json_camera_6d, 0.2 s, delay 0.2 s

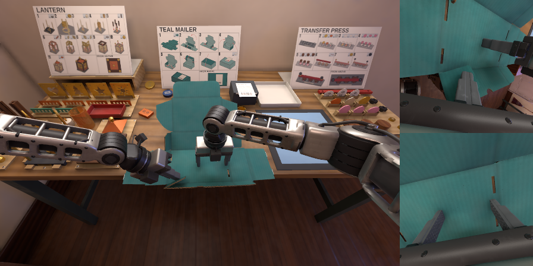R 44 105 582, 0 67 75, 100 -4 4, 87. L -76 134 509, 60 47 65, 80 -39 -46, 0. Base. Head 3 48. Camera 1337, 0 -67 -74
{"right": {"position": [0.044, 0.105, 0.582], "rotation": [-0.054, -0.746, 0.664, 0.999, -0.040, 0.036], "gripper": 0.087}, "left": {"position": [-0.076, 0.134, 0.509], "rotation": [-0.042, -0.790, 0.612, 0.798, -0.394, -0.455], "gripper": 0.000}, "base": [0.000, 0.000, 0.000], "head": [0.052, 0.837]}

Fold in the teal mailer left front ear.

{"right": {"position": [0.046, 0.116, 0.590], "rotation": [-0.062, -0.739, 0.671, 0.998, -0.046, 0.042], "gripper": 0.088}, "left": {"position": [-0.144, 0.130, 0.473], "rotation": [-0.051, -0.890, 0.453, 0.900, -0.238, -0.366], "gripper": 0.000}, "base": [0.000, 0.000, 0.000], "head": [0.054, 0.837]}
